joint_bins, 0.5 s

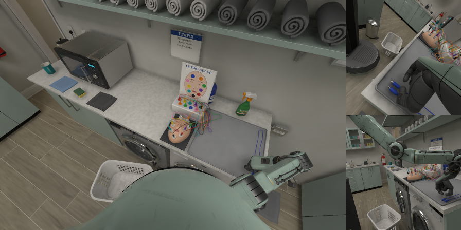R joints 60 37 47 21 -102 -133, 398 -448 35, -2 -17 -98, 29 94 -17, 6, tips 22 38 128, 24 75 130, 8 52 90, -13 48 80. Torso joints 839. Base. Camera 104 8 912, 60 7 -80, 11 -99 0

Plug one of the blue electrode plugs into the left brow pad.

129 132 106 127 145 122 14 128 128 128 128 128 128 128 128 128 128 128 128 128 128 128 128
